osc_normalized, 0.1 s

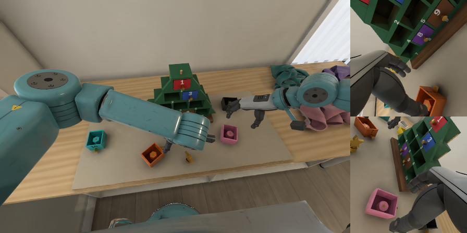R 421 -289 884, 0 0 -100, 64 77 0, 77, tips 15 1 125, 21 93 125, 4 93 125. L 389 16 864, -8 33 -94, -97 -26 -1, 76, tips 15 -1 125, 21 -92 126, 4 -93 126. Base. Camera 157 -9 1311, 59 -7 -81, -12 -99 0

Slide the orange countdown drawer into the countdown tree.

[0.000, 0.000, 0.000, 0.000, 0.000, 0.000, -0.61, 0.000, 0.000, 0.000, 0.000, 0.000, 0.000, 0.000, 0.000, 0.000, -0.023, 0.029, -0.054, -0.004, 0.000, 0.162, -0.60, 0.000, 0.000, 0.000, 0.000, 0.000, 0.000, 0.000, 0.000, 0.000, 0.000, 0.000, 0.000]
